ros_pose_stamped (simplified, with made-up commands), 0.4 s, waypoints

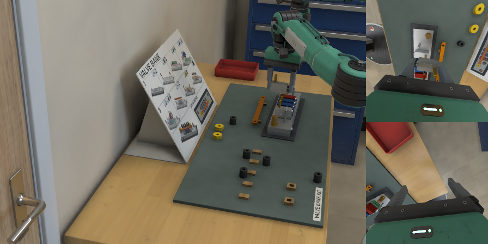R 704 -51 151, 0 0 -100, 0 -100 0, 110. L 557 382 146, 0 1 -100, 98 21 0, 58. Base. Camera -92 1880 837, 50 -74 -46, -82 -57 2
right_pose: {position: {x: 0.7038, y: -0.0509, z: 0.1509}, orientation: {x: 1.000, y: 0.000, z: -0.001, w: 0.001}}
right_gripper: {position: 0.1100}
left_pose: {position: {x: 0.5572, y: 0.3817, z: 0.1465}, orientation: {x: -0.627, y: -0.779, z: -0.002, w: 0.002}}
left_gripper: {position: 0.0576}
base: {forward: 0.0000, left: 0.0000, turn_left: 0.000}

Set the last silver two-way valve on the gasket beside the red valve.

right_pose: {position: {x: 0.7036, y: -0.0508, z: 0.1513}, orientation: {x: 1.000, y: 0.000, z: -0.001, w: 0.001}}
left_pose: {position: {x: 0.5743, y: 0.2722, z: 0.1554}, orientation: {x: -0.598, y: -0.801, z: 0.000, w: 0.003}}
left_gripper: {position: 0.0476}
